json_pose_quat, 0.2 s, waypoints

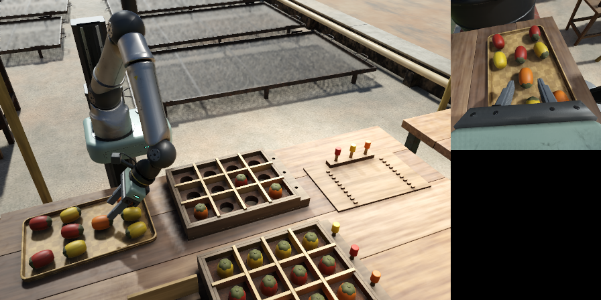R 513 -58 73, -9 -70 -71, -99 12 0, 49. Base. Camera 1307 -20 802, -75 29 -59, 37 93 -1
{"arm": {"position": [0.513, -0.058, 0.073], "rotation": [0.285, 0.612, -0.693, 0.253], "gripper": 0.049}, "base": [0.000, 0.000, 0.000]}

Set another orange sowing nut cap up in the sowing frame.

{"arm": {"position": [0.513, -0.065, 0.061], "rotation": [0.286, 0.609, -0.695, 0.252]}}
